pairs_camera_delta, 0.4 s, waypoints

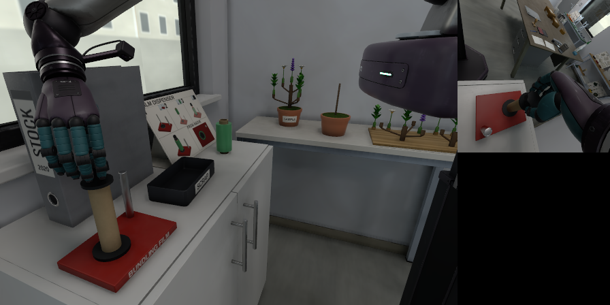R -211 21 401, 2 93 36, 49 30 -82, 34, tips 14 22 124, 21 70 126, 4 70 126, -13 62 121, -28 65 109. Base. Camera 344, -1 -93 -36

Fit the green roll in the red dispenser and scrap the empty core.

position x=+0 y=+0 z=+1 rotation rx=+0.6 ry=+14.6 rz=+6.0 grip=+14 thumb thumb_x=+0 thumb_y=-8 thumb_z=-1 index index_x=+0 index_y=+9 index_z=-1 middle middle_x=+0 middle_y=+9 middle_z=-1 ring ring_x=+0 ring_y=+12 ring_z=+0 little little_x=+0 little_y=+10 little_z=+0 | base forward=+0 left=+0 turn_left=+0.0
